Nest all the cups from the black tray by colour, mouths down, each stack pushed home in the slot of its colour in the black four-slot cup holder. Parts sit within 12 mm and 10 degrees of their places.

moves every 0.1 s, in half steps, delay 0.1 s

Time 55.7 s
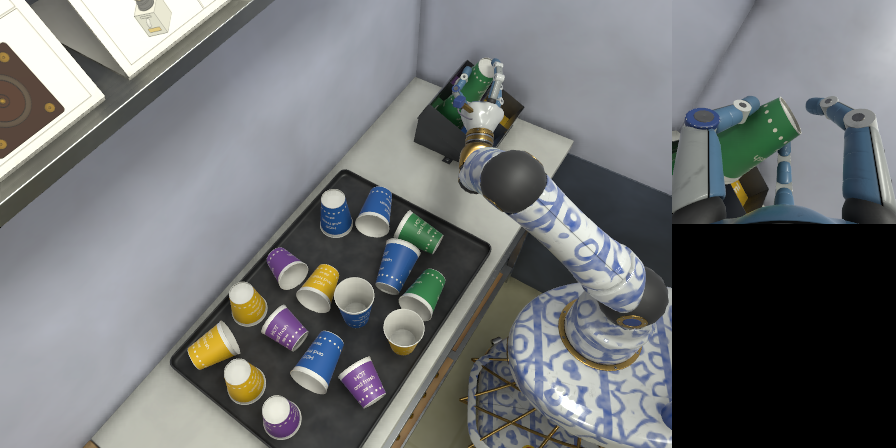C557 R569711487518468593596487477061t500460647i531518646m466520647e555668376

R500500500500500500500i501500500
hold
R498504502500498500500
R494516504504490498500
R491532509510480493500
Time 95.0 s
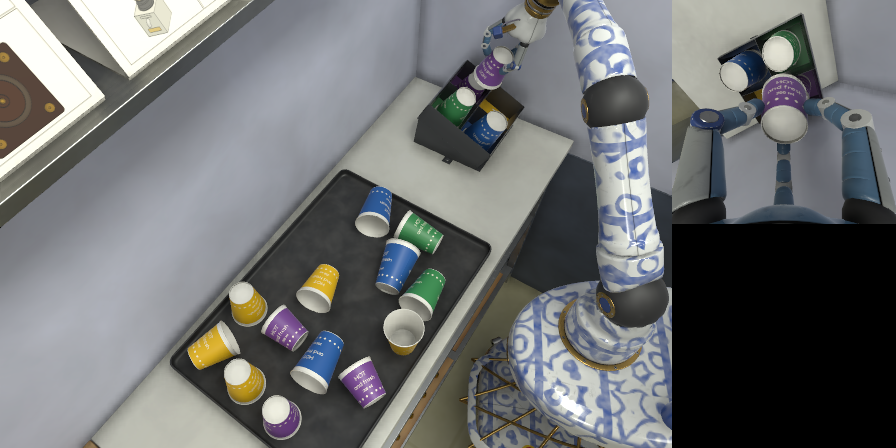C557 R579712502470594518503482598051t500467646i529517646m470517646e599661407

R500564556505516510500
R494538525
R497518508
R498506502502502502500i496497499
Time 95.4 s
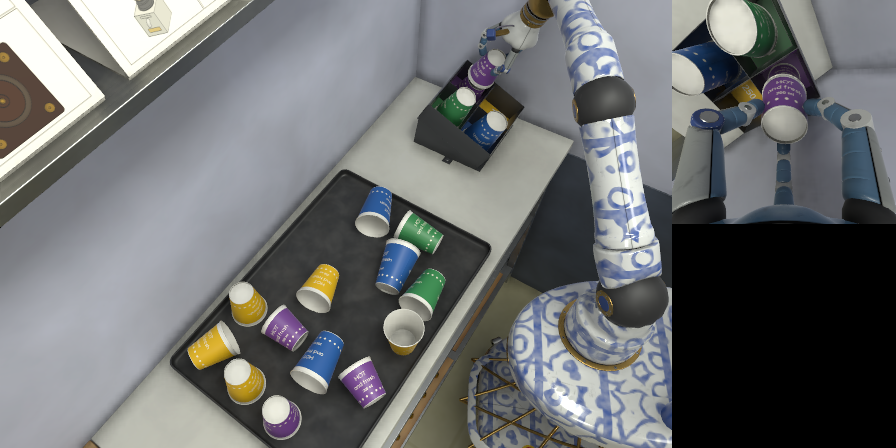C557 R580723512467591523514481597051t500467646i529517646m470517646e601670416

hold
R500500500t500503499
R496508502i497498499m504498499
R486522505
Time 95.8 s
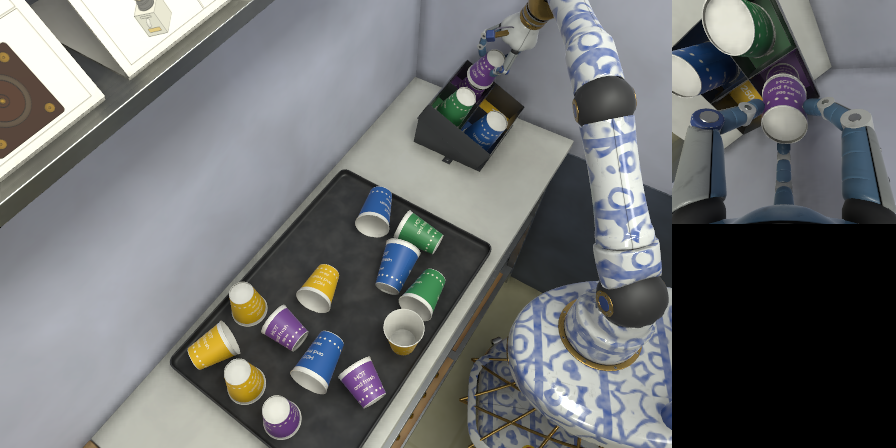C557 R579723512466591524515480597051t500467646i529516646m471517646e601670416

R479540510
R477554514500498498500
R479558516i496497498
R481556515500500500500
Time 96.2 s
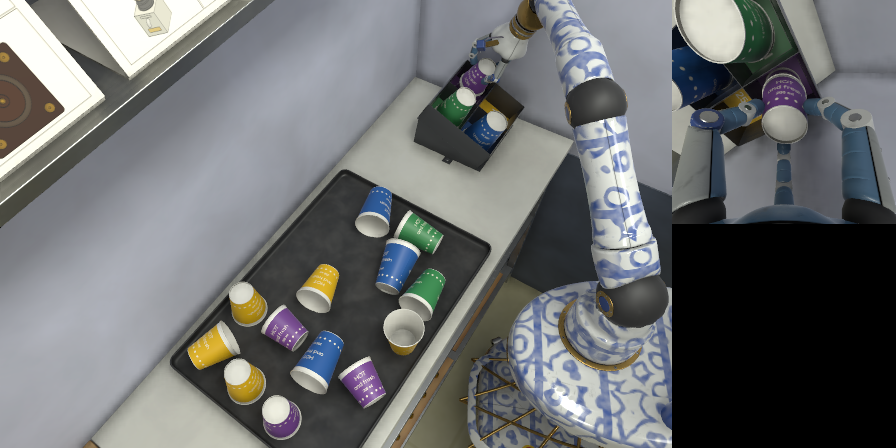C557 R575733515467591523514481597051t500467646i529516646m471517646e599673418

R485544513t500502499i498499499m502498499
R489532509t500501500i500500501m501500500
R492522505t500499500i501501501m499501500
R496512502t500498500i501501500m499501500
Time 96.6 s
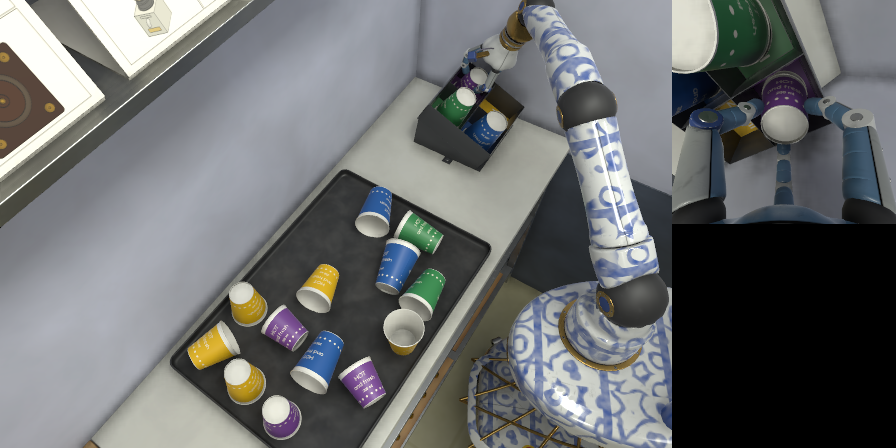C557 R572741517466591523514481597053t500466646i531517647m470517646e597677421

R496506502t500498500i501501500m498501500
Rt500497500i502501500m498501500
Rt500493500i505503500m494503500
Rm495503500
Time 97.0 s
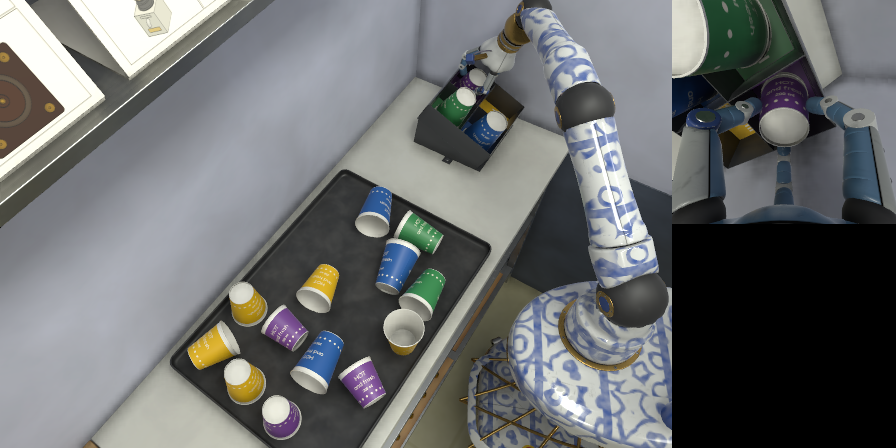C557 R572743517466591523514481597058t500463646i532518647m468519646e597678422

hold
R504490496
R511470491
R516444479500498500500
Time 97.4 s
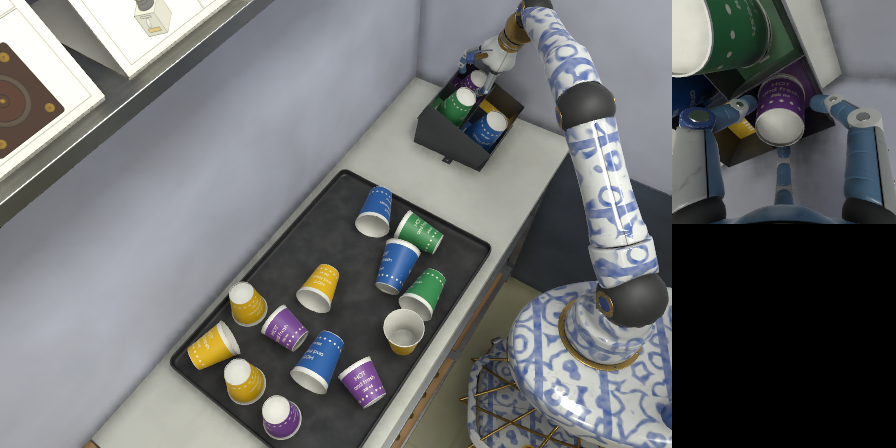C557 R572741517466591523514481597068t500458646i536521647m463521646e597678421

R515424459500494498500
R497426430500486496500
R465450400500476494500
R437478382501470490500t500495500i505503500m495503500
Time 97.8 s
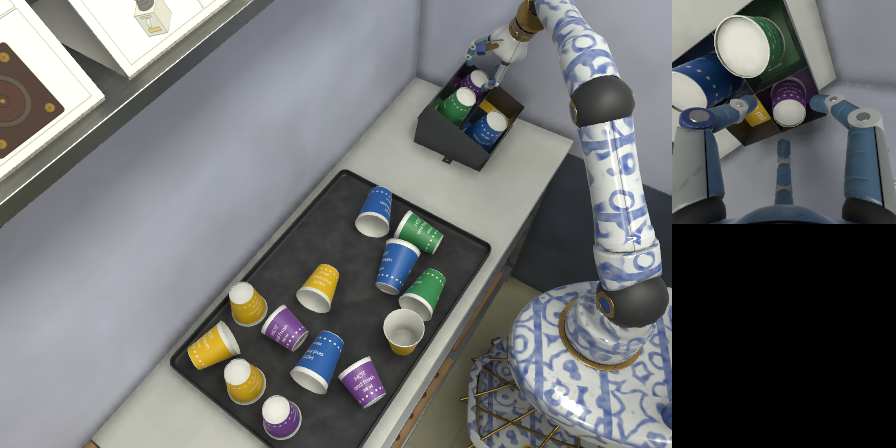C557 R573727506466592522507479598069t500457646i537521647m463521646e598667413

R422498373501466490500t500494500i506504500
R416508370501462490500i505503500
R414512368501462490500
R412512368503462490500m499501500
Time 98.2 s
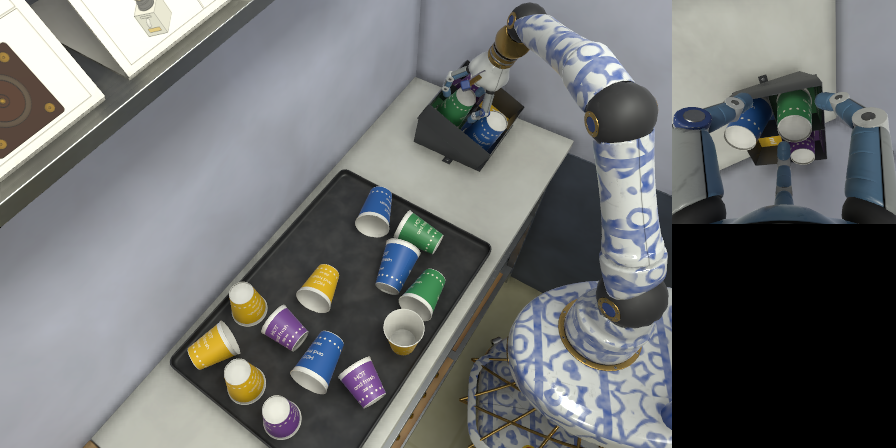C557 R557727479468593516481477595080t500452646i542524647m459524646e595653393

R412512368503462490500
R414512370503462490500
R414510370503462492500
R414510370505462492500
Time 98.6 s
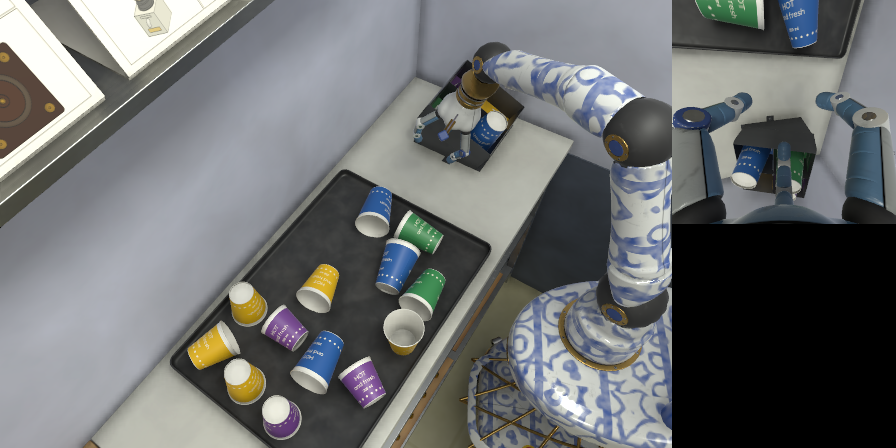C557 R538730451471595512454475585081t500452646i542524647m458524646e595646377

R416512370506462494500
R414512370506462494500
R414510370508462493500
R414512370508462495500
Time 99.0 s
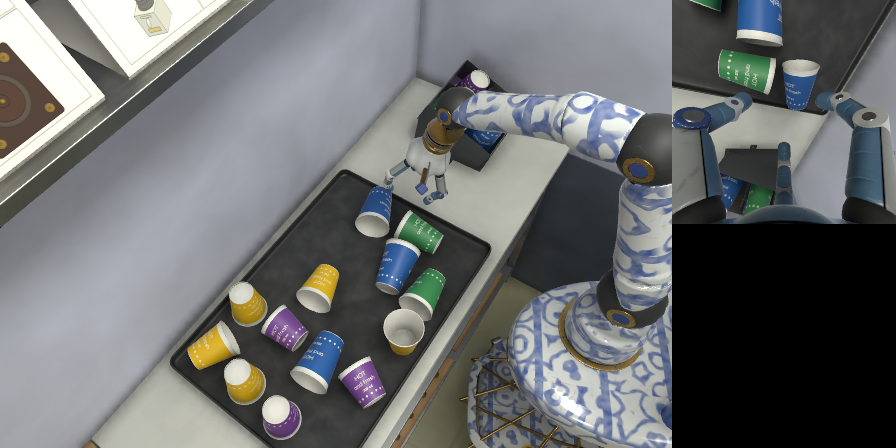C557 R521732423473596509431474568081t500452646i542524647m458524646e596644368

R414512370508462495500
R414512370508462495500
R414510368508462497500
R416510370508462497500
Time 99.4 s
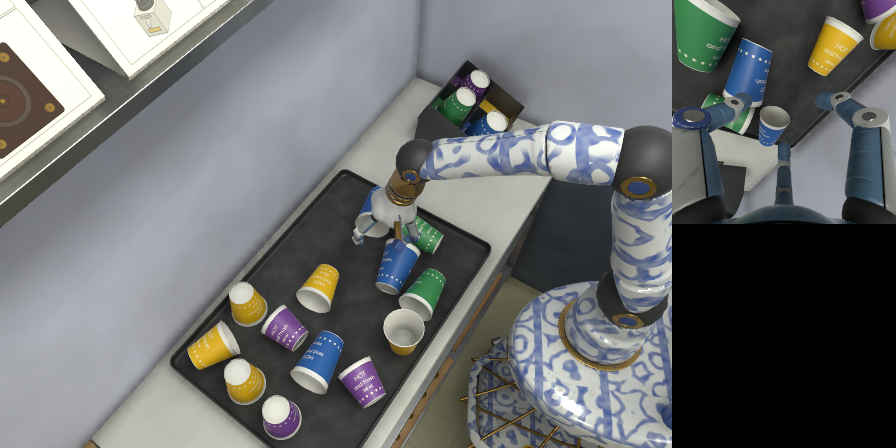C557 R502735395475596509414473545081t500452646i542524647m458524646e591644363

R414510370508462499500
R414512370508462499500
R414512370510460501500
R414512370510460501500
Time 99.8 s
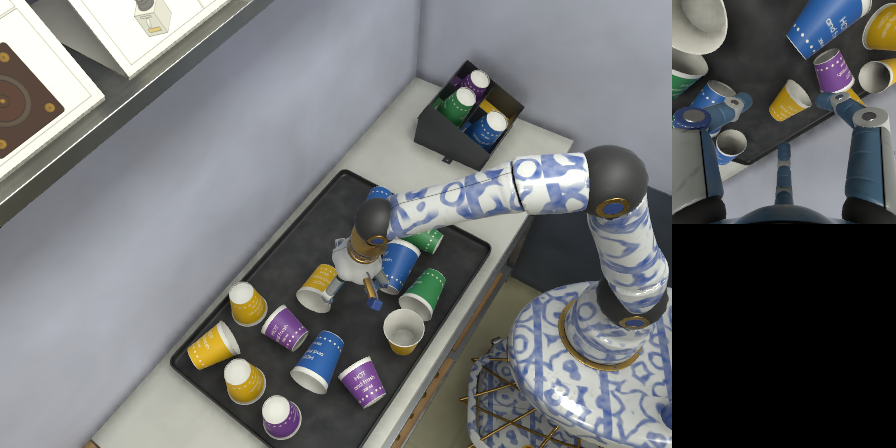C557 R485737367474596508405473517081t500452646i542524647m458524646e579648359

R414512370510462501500
R414512370510462503500
R414510370508462503500
R419512376508462503500
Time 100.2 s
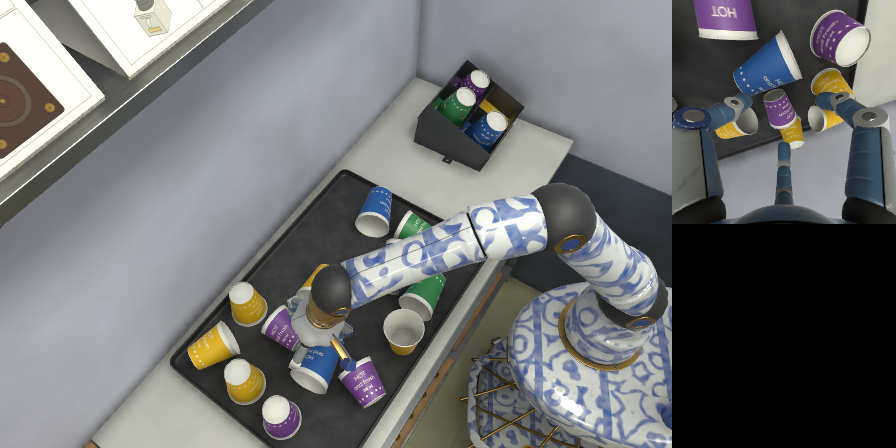C557 R469739342472596508404473491081t500452646i542524647m458524646e564657351

R426520389508466505500
R442526414506474506500
R464530449502484504500
R482524479
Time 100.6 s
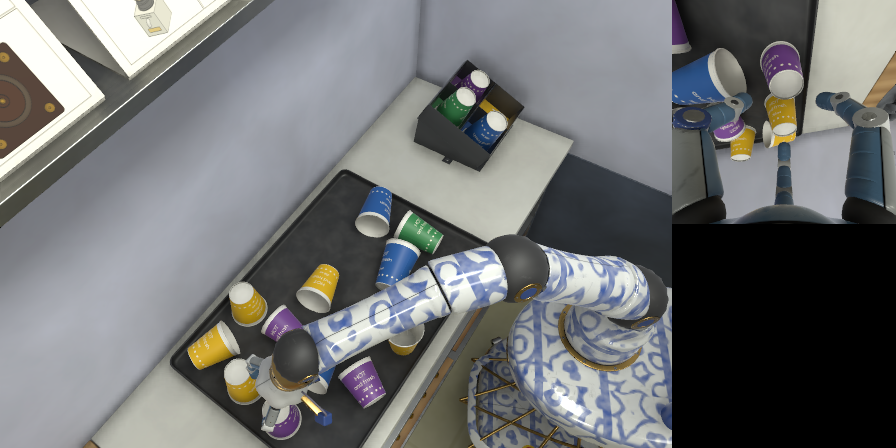C557 R453744317469595506410473466081t500452646i542524647m458524646e550672340

R494510496500498502500
hold
R500500502
hold
hold
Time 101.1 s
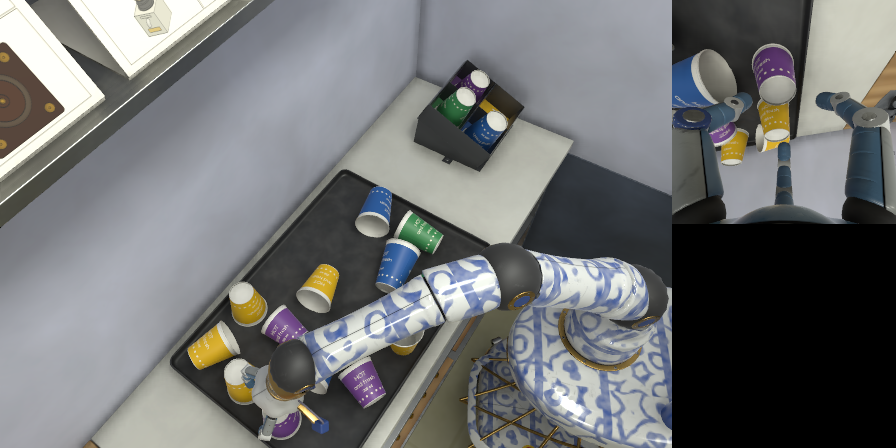C557 R451746316468595506411472464081t500452646i542524647m458524646e547675339

R502514500
R504532498500500502500
R502546498
R502554500t500503500i498499500m502498500
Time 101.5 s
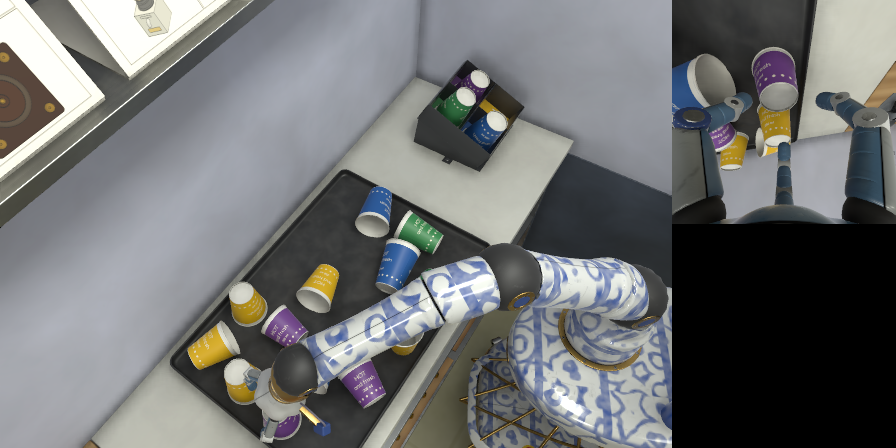C557 R452751315468594506411472464081t500452646i542524647m458524646e547675338

R500554500t500508500i493496500m507496500
R500548500t500512500i490494500m510494500
R502536500t500504500i497498500m503498500
R502522500t500504500i495497499m505497499
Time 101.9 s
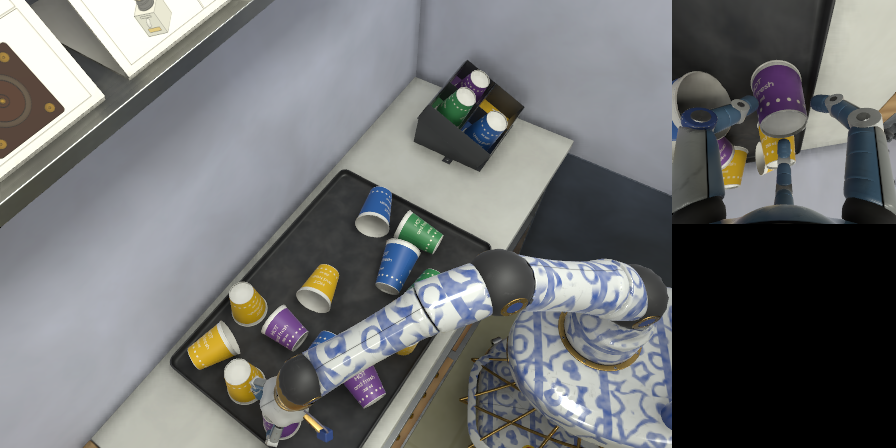C557 R452762316468594506411472465064t500461646i535520647m465520646e546678338

R500510500i498499500m502499500
Rt500504500i496498500m504498500
Ri496498500m503498500
Rt500505499i492495498m508495498
R500496500t500507498i490494497m510494497
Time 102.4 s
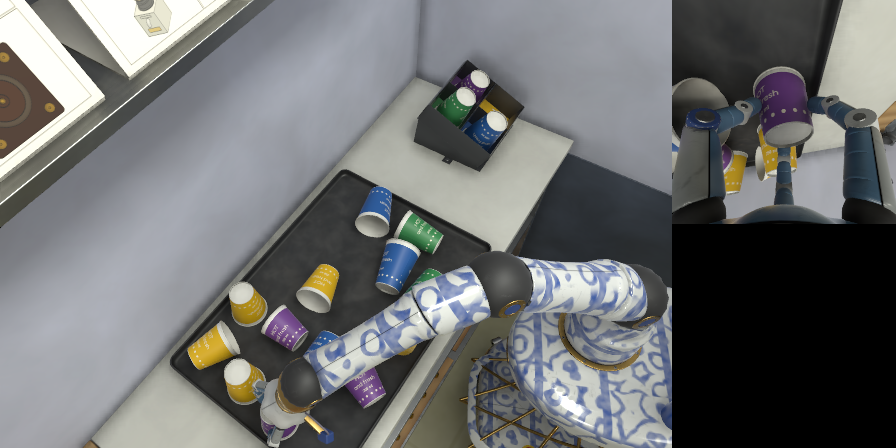C557 R452764315467594506411471465059t500463646i533519647m467519646e545679338

R500478502t500506499i492495498m508495498
R504452506t500505499i493496498m507497499
R516412523498506500500t500504499m506498499
R531380546498514500500t500503499i494497498m505499499
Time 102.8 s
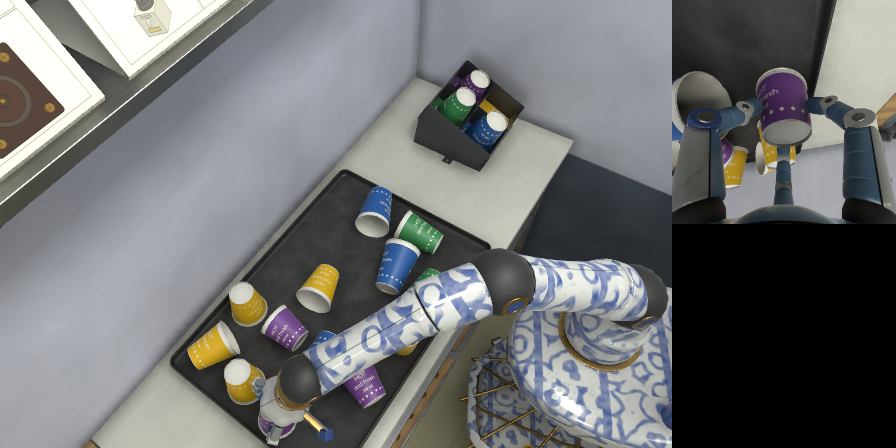C557 R452759316467594506411471465056t500464646i532518646m469517646e546677338

R556366580496522498500i494497499
R574376607494530498500i495498499
R585404624494536498500m504498499
R588436628494536498500t500502500
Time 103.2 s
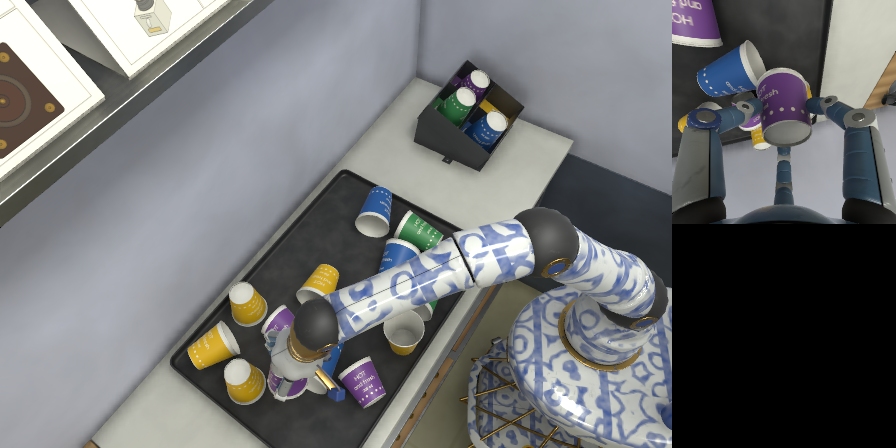C557 R463733331468594507407470479056t500464646i532518646m469518646e561660346

R586456626494536500500
R588462630494536500500
R588466628494536500500m503499499
R588470630494538500500
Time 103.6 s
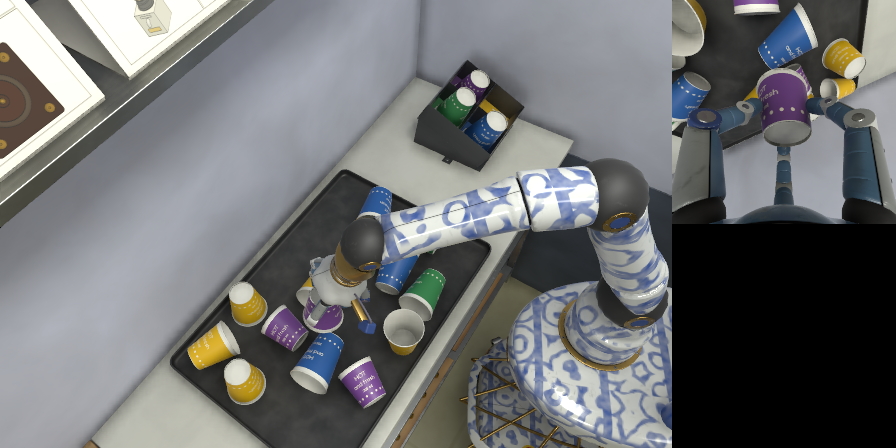C557 R481722358469594511405468504055t500464646i531518646m469517646e580648354

R588472628494538500500i496497499
R588472628494538500500
R590474630494538502500
R590478630494536504500
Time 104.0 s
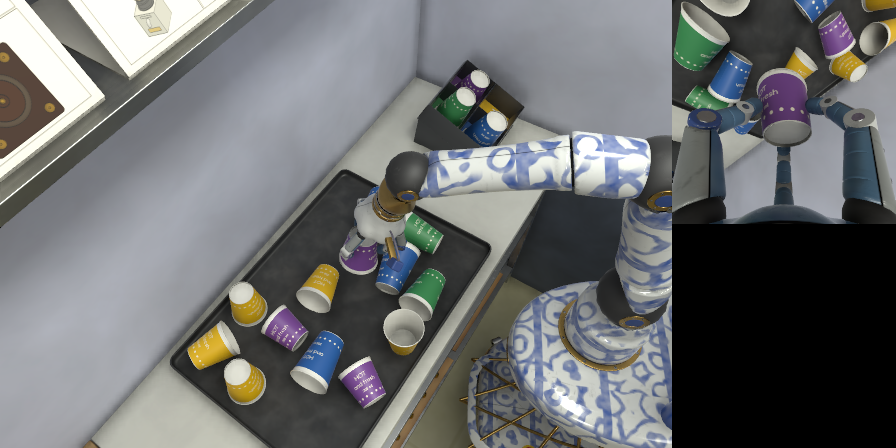C557 R499716385470594515411467531055t500464646i531518646m469517646e595643357

R588480630496536504500i496498499
R588482630496538504500
R588486630496538504500
R588490628496536504500
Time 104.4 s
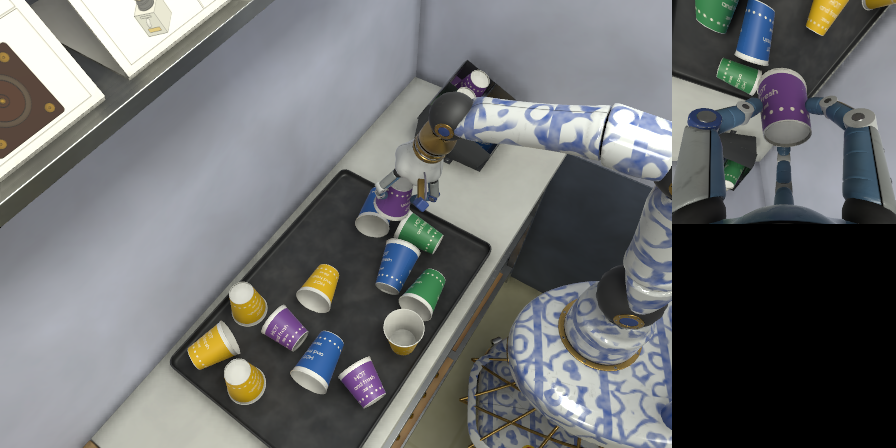C557 R517712412471594519424465555055t500464646i531517646m470517646e604641359

R588494628496536506500
R588496626498538506500
R590496628499538508500
R590500630499538508500
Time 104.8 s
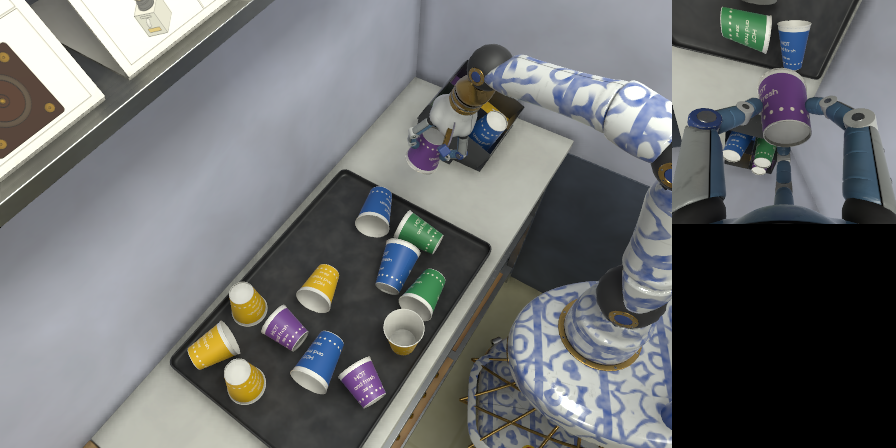C557 R536710440472593523442464574055t500464646i531517646m470517646e605641363

R588502628501536508500
R588504628501536508500
R588506628501538508500
R588510628503538508500
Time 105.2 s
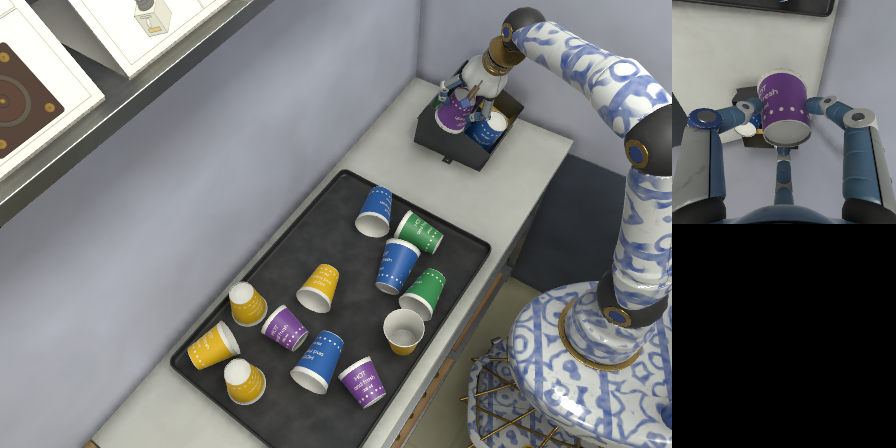C557 R555710467473592529466463587055t500464646i531517646m470517646e599644373

R588512628503536510500
R586516628505536510500m503499500
R569530619505532508500
R546546601504526506500t500502499
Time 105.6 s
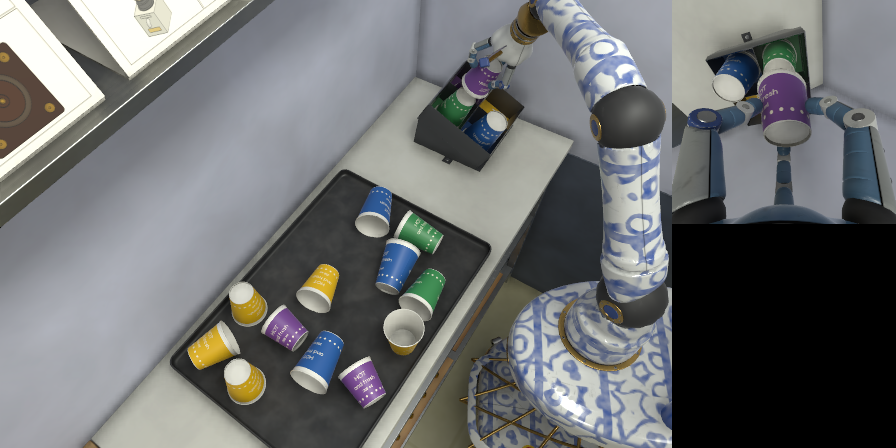C557 R573713495476590536493462592055t500464646i531517646m470517646e595652391

R521548571504518504500
R503540538
R495522512504502502500
hold
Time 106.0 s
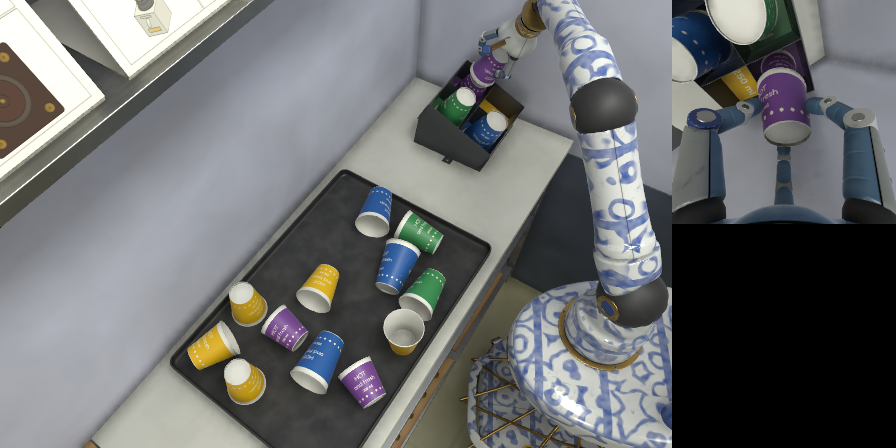C557 R580721510478589539506461592055t500465646i531517646m470517646e594661404

hold
R498500500500500500500
hold
hold
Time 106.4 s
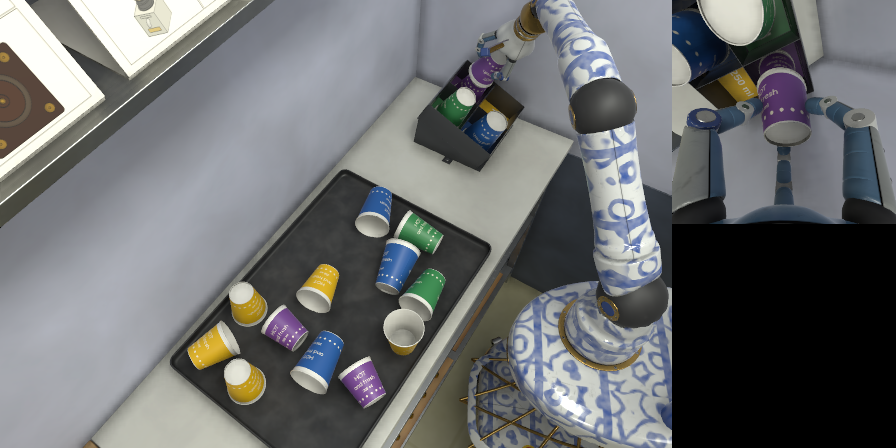C557 R579723511478589541507460591055t500465646i531517646m470517646e594661404

R492516503506498494500
R484534507509498487500
R479548510509498487500
R477556512507498489500
